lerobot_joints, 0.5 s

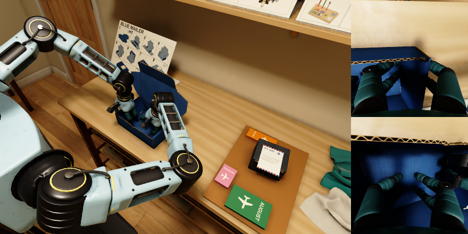R joints 64 29 -75 86 -100 73 143, 499 -29 25, 0 37 -93, 1 93 37, 25, tips 19 -20 131, 19 21 131, -19 21 131, -19 -20 132. L joints 111 12 -134 92 -70 61 155, 466 103 33, 0 17 -99, 2 99 17, 36, tips 18 26 131, 19 -26 131, -19 -26 131, -19 26 131. Torso joints 656. Base. Camera 67 -497 743, 55 42 -72, 62 -79 2
{"right_j1.pos": 63.7, "right_j2.pos": 28.7, "right_j3.pos": -74.7, "right_j4.pos": 86.4, "right_j5.pos": -99.9, "right_j6.pos": 72.6, "right_j7.pos": 142.9, "right_grip.pos": 22, "right_thumb_x.pos": 18.6, "right_thumb_y.pos": -20.5, "right_thumb_z.pos": 131.4, "right_index_x.pos": 18.6, "right_index_y.pos": 20.8, "right_index_z.pos": 130.7, "right_middle_x.pos": -18.6, "right_middle_y.pos": 21.0, "right_middle_z.pos": 130.7, "right_ring_x.pos": -18.6, "right_ring_y.pos": -20.3, "right_ring_z.pos": 131.5, "left_j1.pos": 111.5, "left_j2.pos": 12.4, "left_j3.pos": -134.2, "left_j4.pos": 92.4, "left_j5.pos": -70.5, "left_j6.pos": 61.4, "left_j7.pos": 154.9, "left_grip.pos": 32, "left_thumb_x.pos": 18.5, "left_thumb_y.pos": 26.1, "left_thumb_z.pos": 131.2, "left_index_x.pos": 18.6, "left_index_y.pos": -26.3, "left_index_z.pos": 131.1, "left_middle_x.pos": -18.6, "left_middle_y.pos": -26.2, "left_middle_z.pos": 131.3, "left_ring_x.pos": -18.6, "left_ring_y.pos": 26.1, "left_ring_z.pos": 130.7, "t1.pos": 655.6, "forward.pos": 0.0, "left.pos": 0.0, "turn_left.pos": 0.0}

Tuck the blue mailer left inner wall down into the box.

{"right_j1.pos": 62.7, "right_j2.pos": 28.6, "right_j3.pos": -75.1, "right_j4.pos": 85.2, "right_j5.pos": -100.0, "right_j6.pos": 71.4, "right_j7.pos": 141.5, "right_grip.pos": 36, "right_thumb_x.pos": 18.6, "right_thumb_y.pos": -35.5, "right_thumb_z.pos": 133.4, "right_index_x.pos": 18.6, "right_index_y.pos": 21.4, "right_index_z.pos": 130.5, "right_middle_x.pos": -18.6, "right_middle_y.pos": 21.3, "right_middle_z.pos": 130.7, "right_ring_x.pos": -18.6, "right_ring_y.pos": -35.4, "right_ring_z.pos": 133.5, "left_j1.pos": 110.9, "left_j2.pos": 12.0, "left_j3.pos": -134.3, "left_j4.pos": 91.4, "left_j5.pos": -70.4, "left_j6.pos": 61.6, "left_j7.pos": 154.4, "left_grip.pos": 32, "left_thumb_x.pos": 18.4, "left_thumb_y.pos": 26.2, "left_thumb_z.pos": 130.9, "left_index_x.pos": 18.6, "left_index_y.pos": -25.7, "left_index_z.pos": 131.1, "left_middle_x.pos": -18.6, "left_middle_y.pos": -26.2, "left_middle_z.pos": 130.3, "left_ring_x.pos": -18.6, "left_ring_y.pos": 25.0, "left_ring_z.pos": 130.8, "t1.pos": 654.6, "forward.pos": 0.2, "left.pos": 0.0, "turn_left.pos": 0.0}
